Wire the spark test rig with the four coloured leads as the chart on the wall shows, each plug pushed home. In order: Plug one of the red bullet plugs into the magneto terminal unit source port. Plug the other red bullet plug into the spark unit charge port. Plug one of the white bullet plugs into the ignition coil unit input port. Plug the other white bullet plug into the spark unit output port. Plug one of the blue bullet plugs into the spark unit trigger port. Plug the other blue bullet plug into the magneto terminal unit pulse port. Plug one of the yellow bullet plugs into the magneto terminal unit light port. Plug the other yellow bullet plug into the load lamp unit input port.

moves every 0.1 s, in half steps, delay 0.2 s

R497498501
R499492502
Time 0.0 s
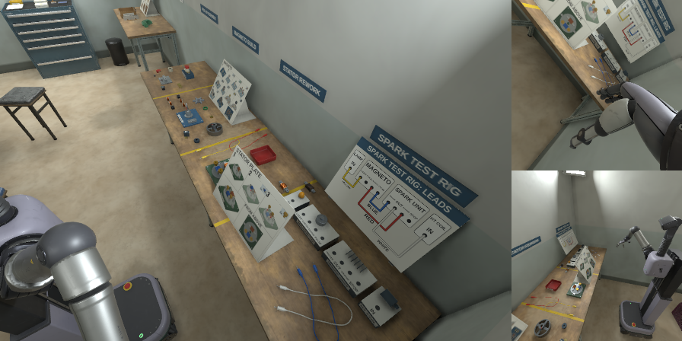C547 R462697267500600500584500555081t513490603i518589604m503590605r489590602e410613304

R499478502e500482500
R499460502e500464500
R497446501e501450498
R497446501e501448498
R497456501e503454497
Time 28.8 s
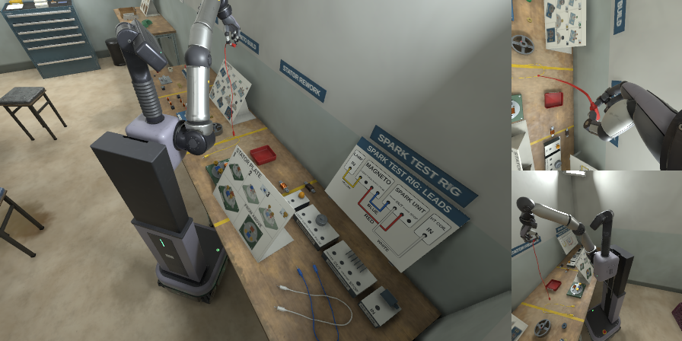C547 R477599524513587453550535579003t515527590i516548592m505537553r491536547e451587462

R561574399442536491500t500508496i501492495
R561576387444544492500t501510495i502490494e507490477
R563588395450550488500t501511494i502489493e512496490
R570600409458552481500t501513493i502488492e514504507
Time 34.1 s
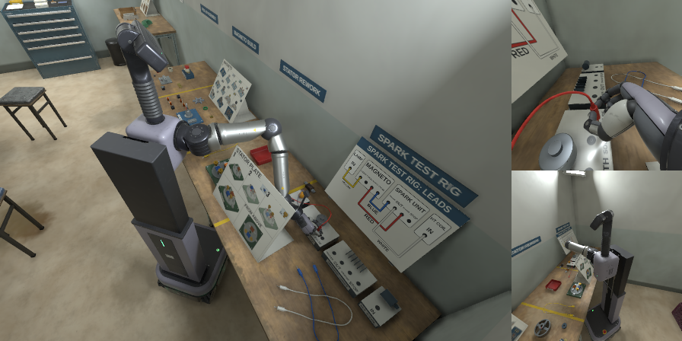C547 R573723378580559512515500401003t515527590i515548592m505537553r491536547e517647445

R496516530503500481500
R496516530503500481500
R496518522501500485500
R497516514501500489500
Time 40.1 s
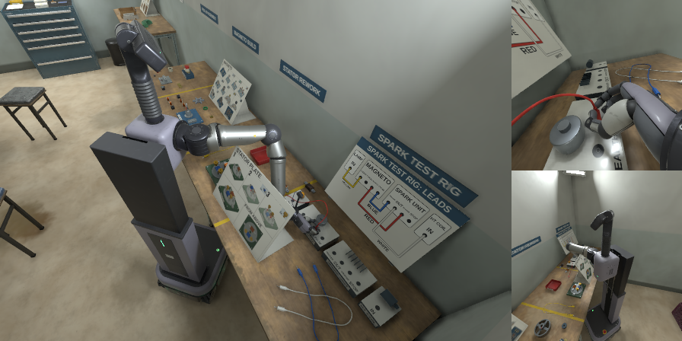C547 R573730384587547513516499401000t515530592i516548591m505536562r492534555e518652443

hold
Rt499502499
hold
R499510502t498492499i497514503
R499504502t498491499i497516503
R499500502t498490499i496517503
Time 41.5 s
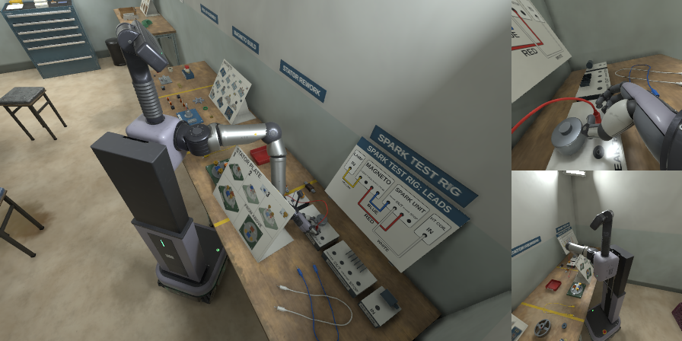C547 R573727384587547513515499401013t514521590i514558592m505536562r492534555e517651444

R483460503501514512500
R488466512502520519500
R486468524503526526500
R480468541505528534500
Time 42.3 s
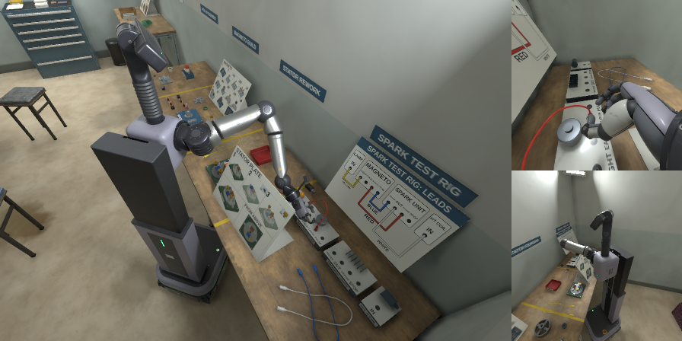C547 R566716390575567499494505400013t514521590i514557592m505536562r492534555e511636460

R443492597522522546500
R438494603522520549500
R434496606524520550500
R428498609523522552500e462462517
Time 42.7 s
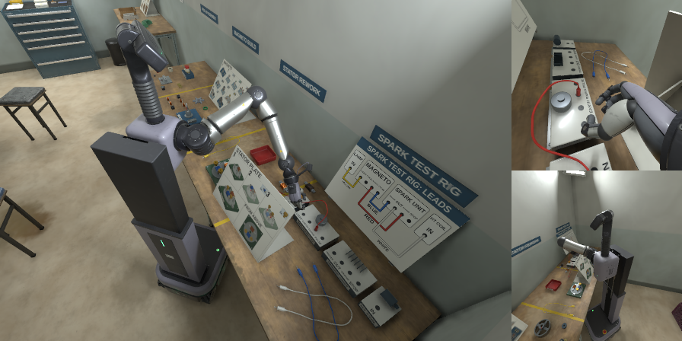C547 R557715406554584499477514404013t514521590i514557592m505536562r492534555e502626469

R426498613525522553500e468464511
R422502616524520554500e478472505
R421504615524520554500
R419512614523520556500
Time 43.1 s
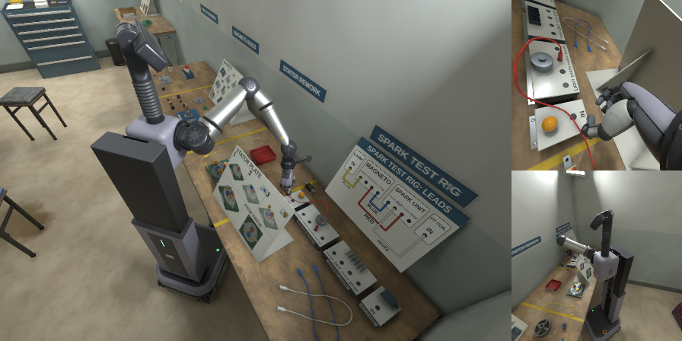C547 R544715425528596507460519410013t514521590i514557592m505536562r492534555e494619474

R420522612523520556500
R421538606523522558500
R425558597522522555500
R434572583521522553500
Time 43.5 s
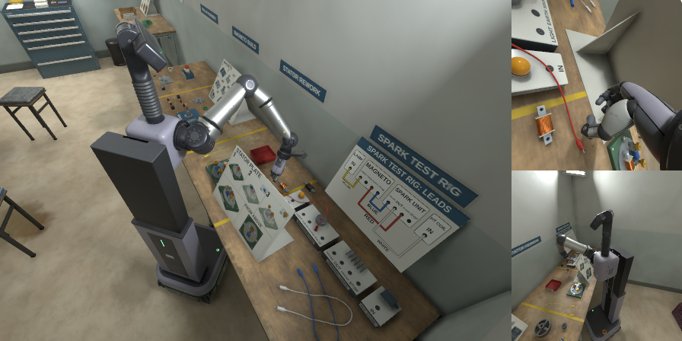C547 R530717445498598520444515419013t514521590i514557592m505536562r492534555e493617474

R444580568521522548500
R457580550519522543500
R472574529516520535500
R487558513513518524500
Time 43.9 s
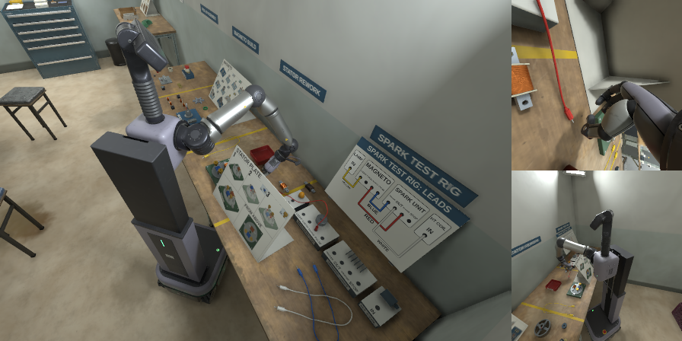C547 R519729460472590533431505428013t514521590i514557592m505536562r492534555e500626471

R494532504
hold
hold
hold
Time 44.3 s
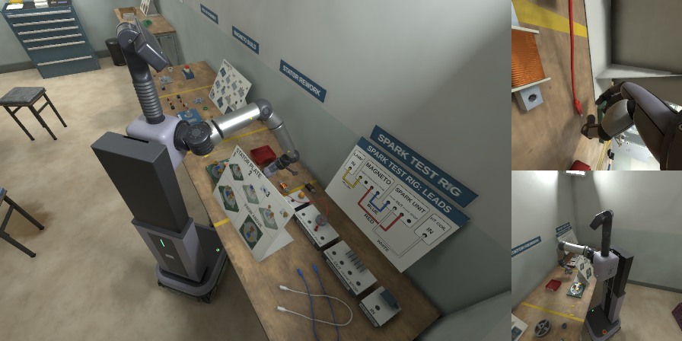C547 R516738463463583542424500435013t514521590i514557592m505536562r492534555e508638466

hold
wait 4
R498520499500490500500
R501538498500480500500
R502548496500482500500
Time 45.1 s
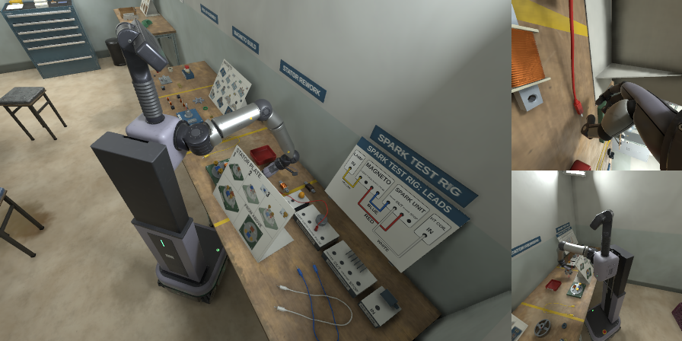C547 R516738463464583542424500435013t514521590i514557592m505536562r492534555e508638466

R501542498500488500500
R499528497
hold
hold
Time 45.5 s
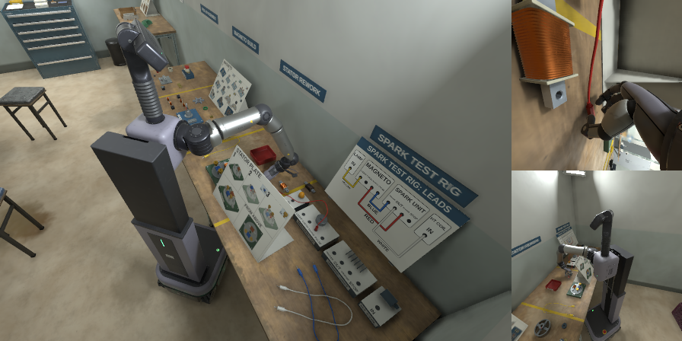C547 R516745463460583539430500428013t514521590i514557592m505536562r492534555e508645467

Rt500499500i500499500
Rt500502499i501496498m500500499r500500499
Rt500506498i501492497m500500497r500500497
Rt501512496i502488495
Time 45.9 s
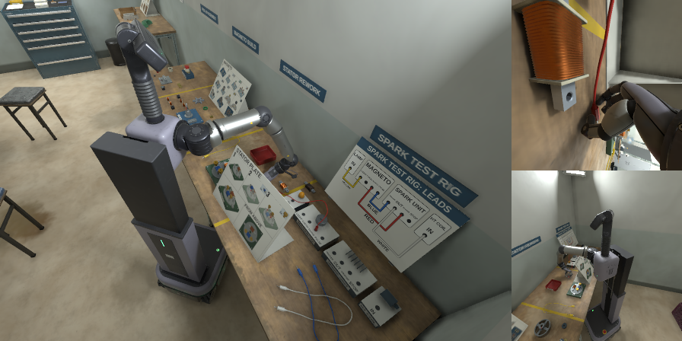C547 R516747463459583538431500428013t514521590i514557592m505536562r492534555e508647467

Rt502514495i503487494m500500497r500500498
Rt501510497i501492497m500500497r500500498
Rt501505498i500495499r500500498
Rt501506497i499494498m500500497r500500498
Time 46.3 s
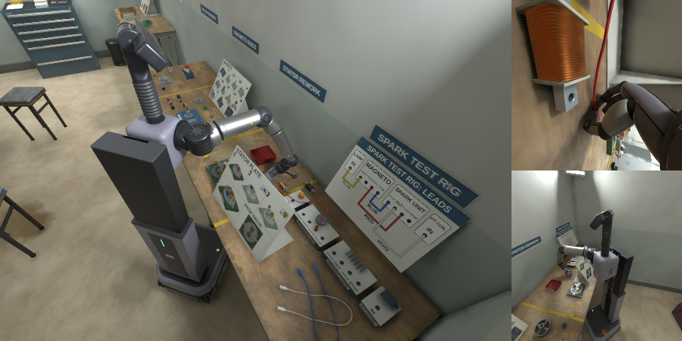C547 R516747462459583538431500428003t515527589i517549589m505536559r492534553e508647467

Rt500503499i500496499r500500498
Rm500500497r500500498
Rt501506498i501494498r500501498
Ri501493498m500501498r500501498
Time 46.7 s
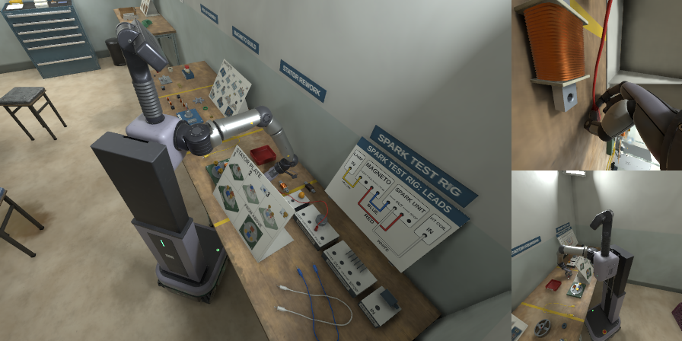C547 R516747462459583538431500428002t515528589i515549590m505536556r492534550e508647467

hold
Rt501507497i501493497m500501499r500501499
Rt501509496i502491495
Rt501511495i502490494r500501499
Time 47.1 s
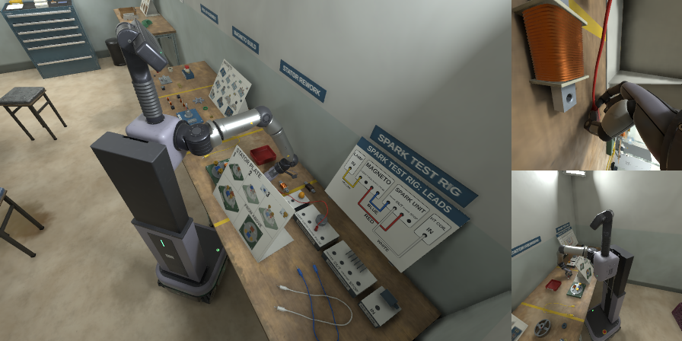C547 R516747462460583538431500428003t515527590i515549591m505537553r492535548e508647467

Rt501509496i502491495
Rt501511495i502490494
Rt501509496i502491495
Rt501510495i501490494
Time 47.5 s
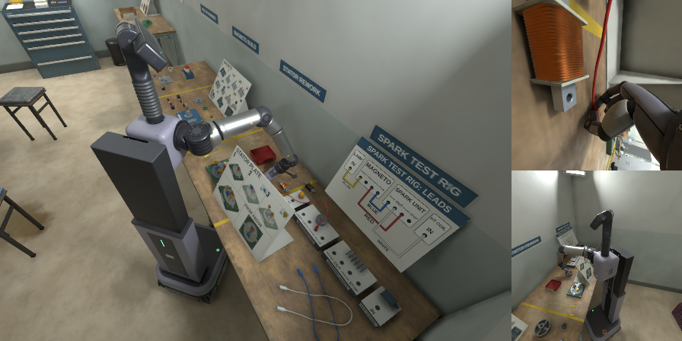C547 R516747462459583538431500428003t515528590i516549591m505538553r492536547e508647467

Rt502512495i501489494
Rt502513494i501487493
R500494500t502512495i502489494
R502470496499492497500t502511495
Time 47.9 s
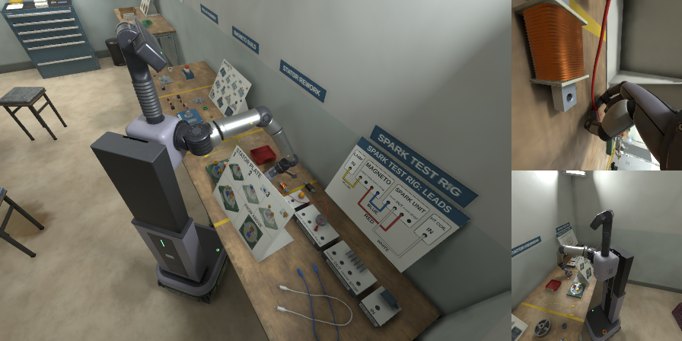C547 R516747462459583538431500428003t514528590i515549591m505538553r492536547e508647467

R508440493497484492500t501510495i501490494
R521410479494478486500t501506497i499493496
R537392467489474481500t501507497
R550386453489474477500t502509496i502492495
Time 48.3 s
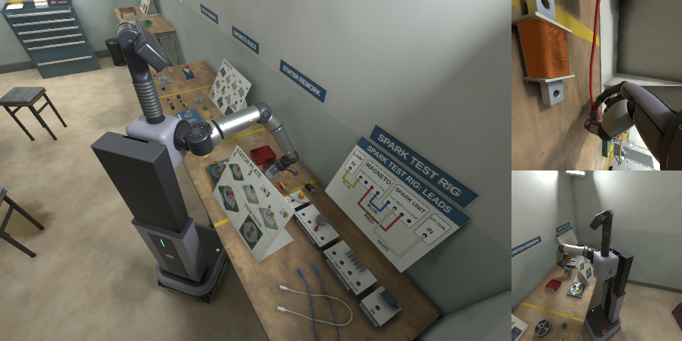C547 R518741462460584535435501424003t514528590i515548591m505538553r492536547e507643468

R558384446490474475500t501511495i502490494
R562384442489476472500t501512494i502489493
R563384440489478472500t501514493i502487492
R562384439489478472500t502515492i503486491
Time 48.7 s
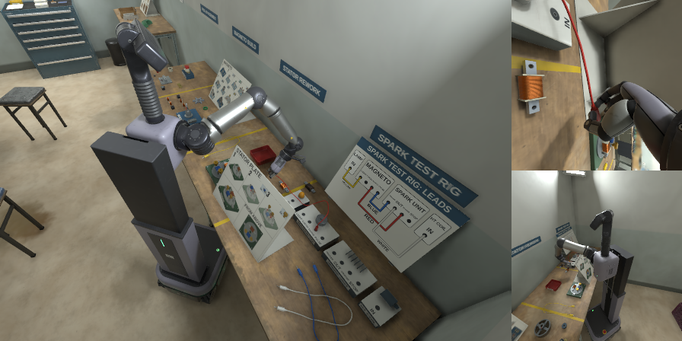C547 R527722453467591525448504415003t515528590i516548591m505538553r492536547e501628471

R560384438489480472500e465438489
R557384439490480471500i502486490e464440487
R557384439490480471500
R554382437488480470500
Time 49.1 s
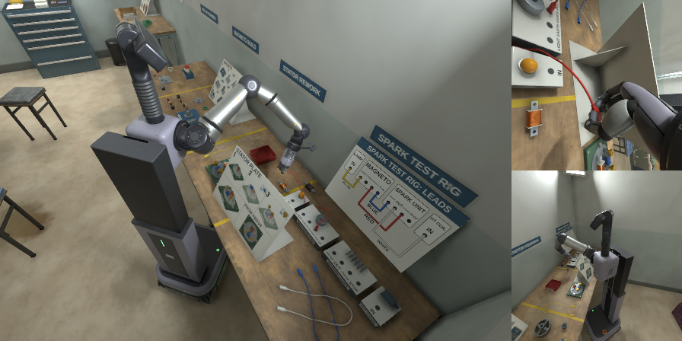C547 R538702442481597515460506409002t515528590i515548591m505538553r492536547e495616470

R554382437489480468500
R551380438489480468500
R550380440489480468500
R547382441489480468500
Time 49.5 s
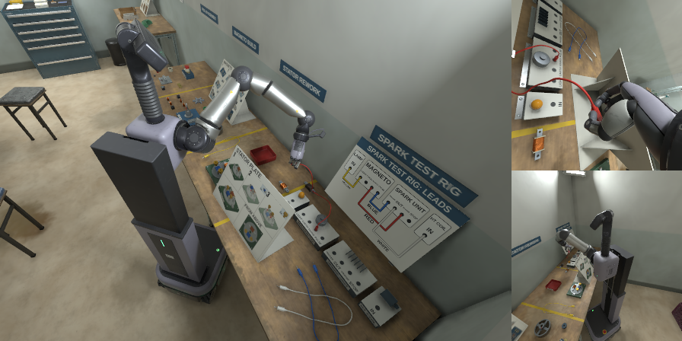C547 R548682431497600508472507404002t515528590i516548591m505538553r492536547e489606468

R545384442489480468500
R538392445488482470500t502512494i502488492
R533402452488484474500t502513493i503487491e478472476
R527418460491486478500t502512494i502488492
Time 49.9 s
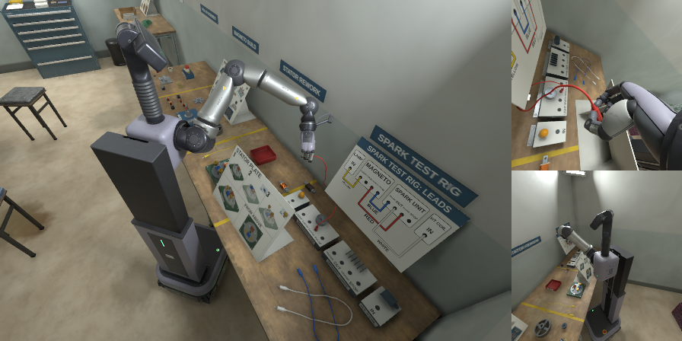C547 R557662420516599503485505401002t515528590i516548591m505538553r492536547e483600465

R520436470493488483500t501508497i501492495
R512460481495494488500t500505498i501494496
R504478491
hold
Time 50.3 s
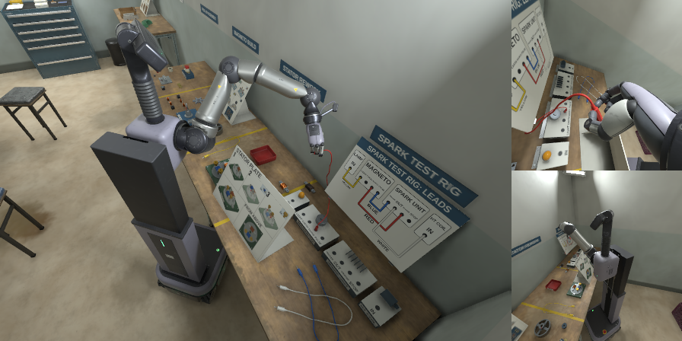C547 R562648413527596499493501400002t515528590i515548591m505538553r492536547e479595461

hold
hold
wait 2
R497500501
R496500500
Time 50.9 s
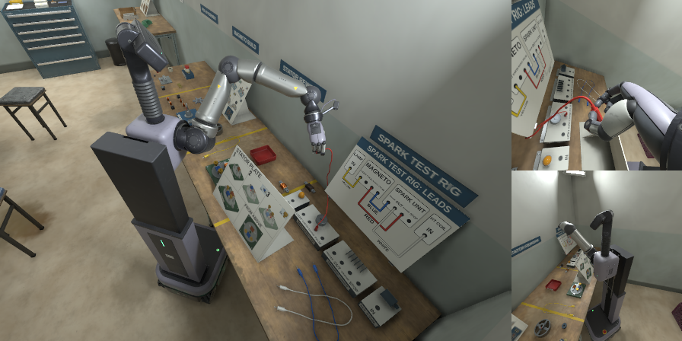C547 R563647412529596498494500400003t515528590i515548591m505538553r492536547e479595461

hold
hold
hold
hold
hold
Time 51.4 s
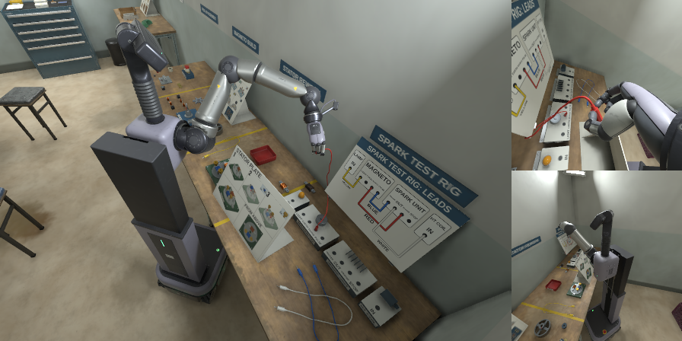C547 R562647412529596498494500400003t515528590i515548591m505538553r492536547e479595461

B499499500
B495494500
B486484499
B476473499
B467464499
B461458498
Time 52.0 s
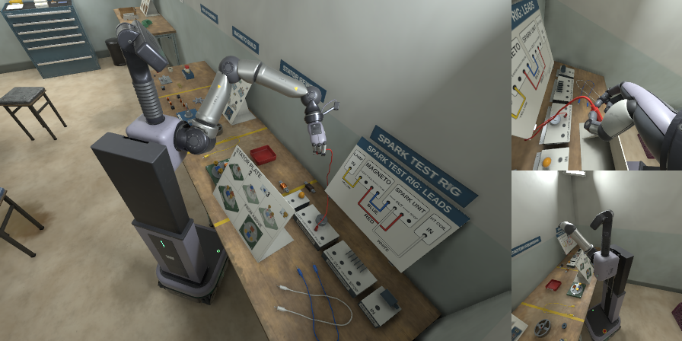C547 R564647410529596498494499400003t514528590i515548591m505538553r492536547e481595458

B459456498
B461457498
B465461499
B472468499
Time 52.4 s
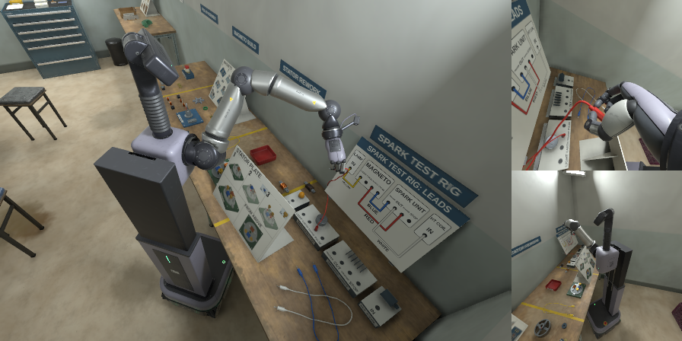C547 R576647388529596498493500400003t514528590i515548591m505538553r492536547e493595437

Rt502508497i502492495 B480478499
Rt502512494i502492496 B490490499
Rt501510495i501493498
Rt499501502i498500504m500499510r500498509 B501500500
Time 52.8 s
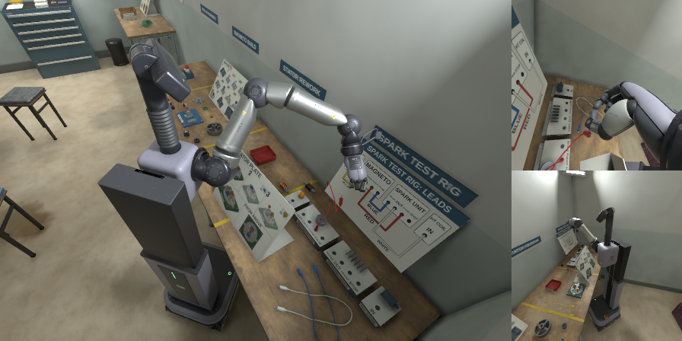C547 R586648371529596498493500400000t515532589i517543587m505538553r492536547e502595422

Rt499501503
Rt500502502
Rt501503499i500498499r500500502
Rt502509495i502492495m500500498r500500498
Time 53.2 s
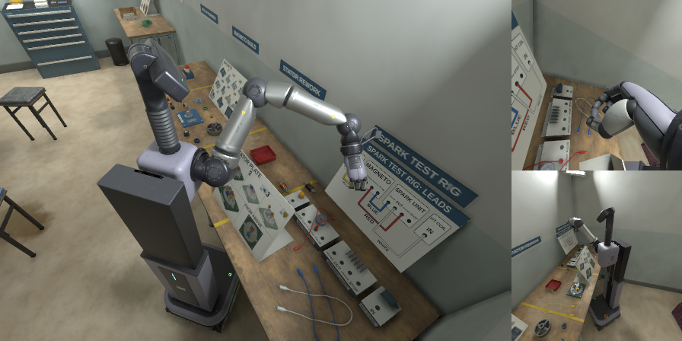C547 R585647372529596498493500400000t514533590i516543591m505536560r492534553e503595421

Rt503513491i503487491
Rt503513491m500500497r500500498
Rm500500497r500500498
Rt502512491r500500498
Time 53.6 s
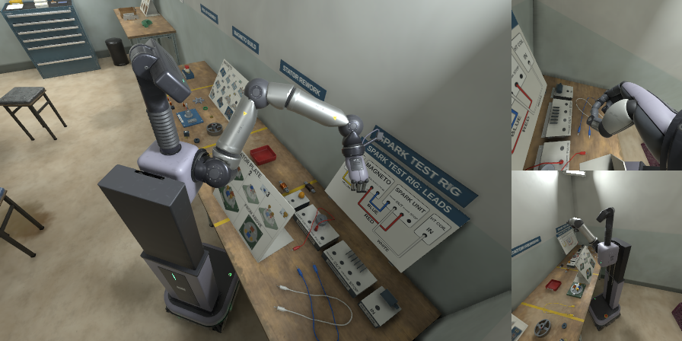C547 R586647371529596498493500400000t514535590i516542591m505536561r492534554e503595421

Ri503489491m500500497r500500498
Rr500500498
Rt502511492i503490492m500500497r500500498
Rt502511492r500500498
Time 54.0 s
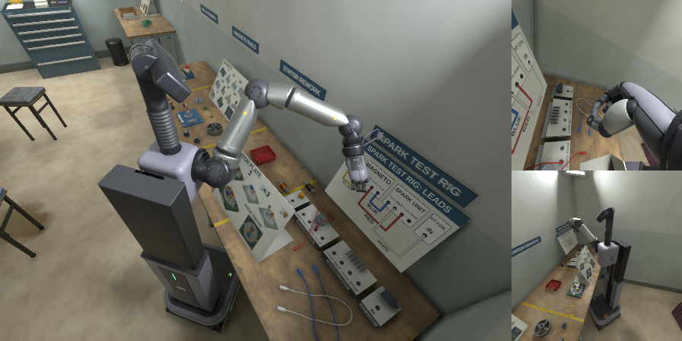C547 R586647371529596498493500400000t514535590i516542591m506536557r492534551e503595421

Ri503491492m500500498r500501498
Rt502511492m500501498r500501498
R496502500t502510492i503492493
R488526501497498505500t501504495i502497496m500500501r500500501
R480554499496494513500t500492500i500509501m500498504r500499505
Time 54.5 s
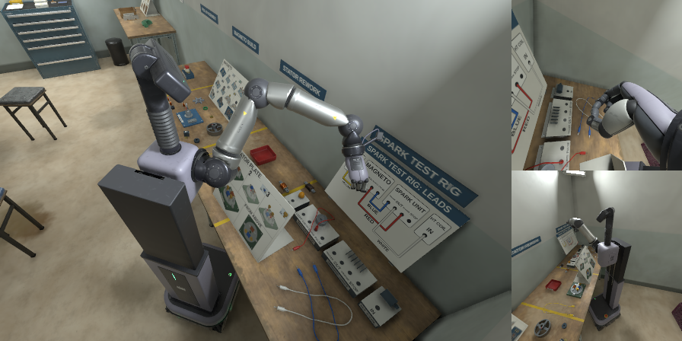C547 R586647371529596498493500400000t514535589i516543590m506537553r492535548e503595421

R470586499491490522500t499484501i498518502m500500506
R461606499491488527500t499485502i497517503m500500505r500499505
R453620497491486529500m500500505r500500504
R449626495490486531500t500497501i499502500m500500504
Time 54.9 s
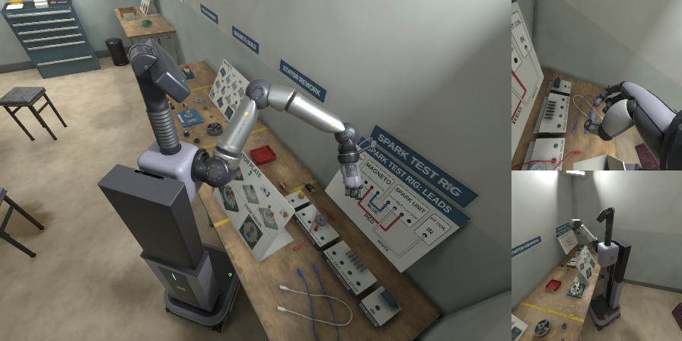C547 R583657371521598496497496400008t514524589i516555591m506536558r492534552e504596422

R445628494491484531500t500500501
R444628495491484531500i499499500e535538515
R441628494494482530500t500501500
R439628493495480529500t500501500i500499500
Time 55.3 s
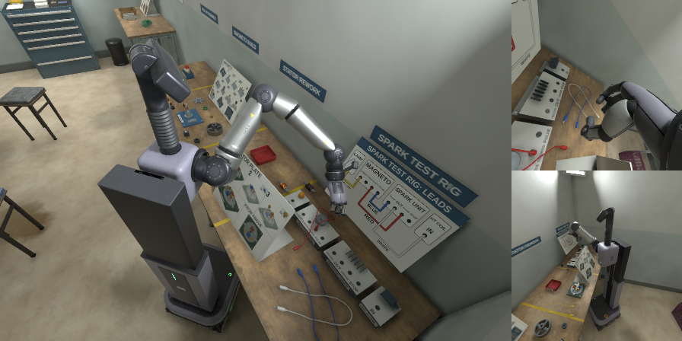C547 R573680370503600492507491401016t514519591i515560592m506536562r492534556e508602426

R438626490496480527500i500499500
R438626490496480527500t500501500i500499500
R438624490498478528500i500499500
R440622491500478527500t500501500i500499500
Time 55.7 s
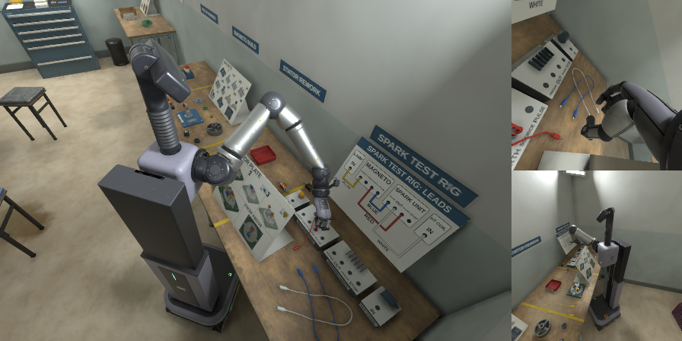C547 R563702369487598488520491402015t514520591i514559592m506536563r492534556e515610429

R446612492504478524500
R455602492505478518500
R470586494506480514500
R481572498506482510500
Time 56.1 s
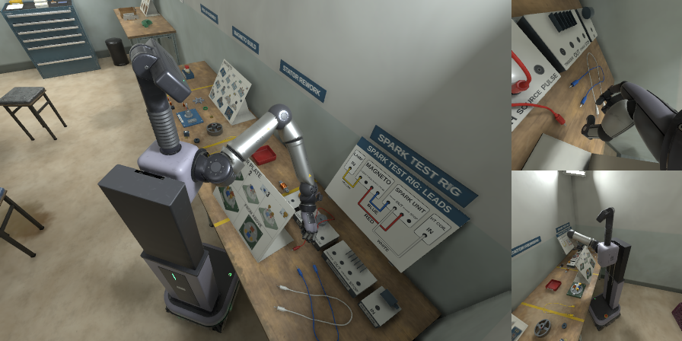C547 R553723367473595485534495406014t514521591i514558592m506536563r492534556e522623431

R491544500504488506500
R496520500
R498504499
hold
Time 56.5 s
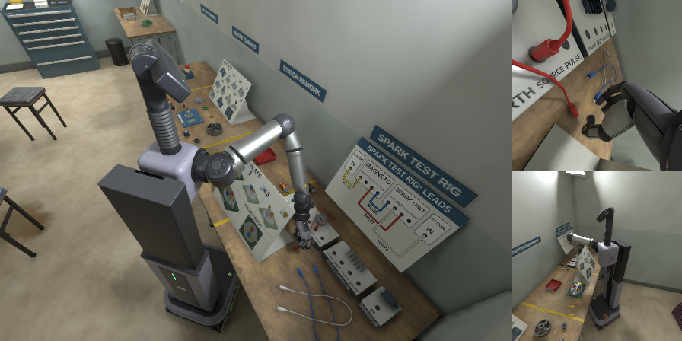C547 R550734367469594485543500410013t514521591i514558592m506536563r492534556e527632431

hold
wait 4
R499520502498504504500
R499540502497508505500
R500552500497510507500
